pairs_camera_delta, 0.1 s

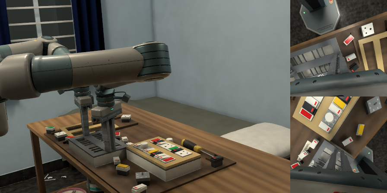R -132 192 1304, 6 97 23, -50 23 -83, 16. L -256 155 1489, 6 97 23, -39 -19 90, 8. Base. Camera 544, -6 -97 -23

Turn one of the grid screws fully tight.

R: position x=+0 y=+0 z=+0 rotation rx=+0.1 ry=+0.0 rz=-0.1 | L: position x=+1 y=+0 z=+0 rotation rx=+2.2 ry=+36.2 rz=+8.5 grip=-1 | base forward=+0 left=+0 turn_left=+0.0
